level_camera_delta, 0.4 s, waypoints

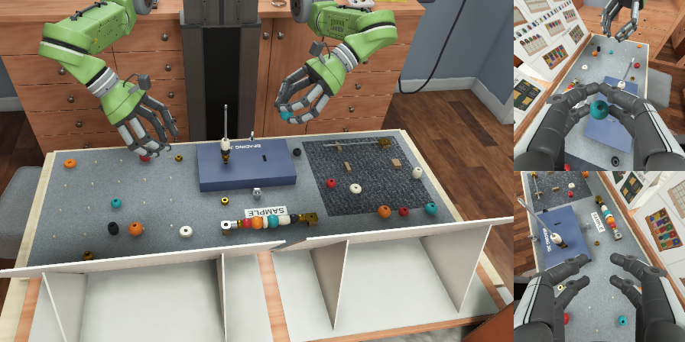R -163 573 641, 64 76 -12, -19 0 -98, 30, tips 18 -23 147, 18 23 147, -18 23 147, -18 -23 147. L 93 532 720, -73 58 -37, -45 0 89, 0, tips 18 6 146, 18 -7 146, -18 -20 147, -18 21 146. Base. Camera 757, 4 71 70, 100 -6 0

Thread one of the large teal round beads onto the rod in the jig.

R500500500500500500499t500499500i500500500m500500500r500500500 L407464504500512501500t500498498i500505498m500505498r500495499 B500500500
